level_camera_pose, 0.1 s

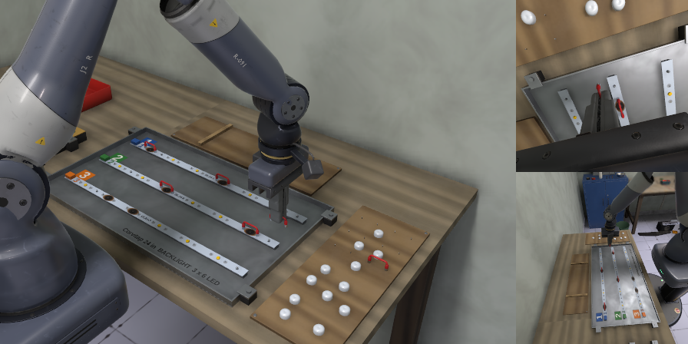R 39 584 761, 1 100 1, -61 1 -79, 2. Base. Camera 640, 0 55 84, 100 -1 0
R510646440501600501439501421002 B500500500

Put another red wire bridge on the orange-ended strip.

R498646444501600501439501421000
